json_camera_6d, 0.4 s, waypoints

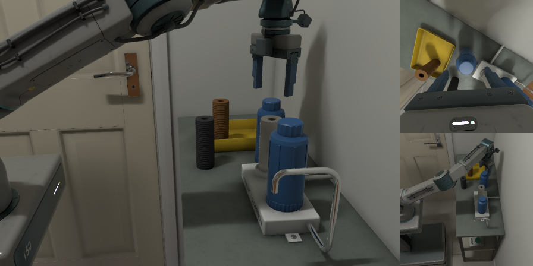R 170 -108 827, 2 93 36, 59 28 -75, 86. Base. Camera 1260, -2 -93 -37
{"arm": {"position": [0.170, -0.108, 0.827], "rotation": [0.804, -0.230, 0.549, 0.594, 0.281, -0.753], "gripper": 0.086}, "base": [0.000, 0.000, 0.000]}

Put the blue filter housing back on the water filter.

{"arm": {"position": [0.171, -0.038, 0.854], "rotation": [0.804, -0.231, 0.548, 0.595, 0.281, -0.753], "gripper": 0.086}, "base": [0.000, 0.000, 0.000]}
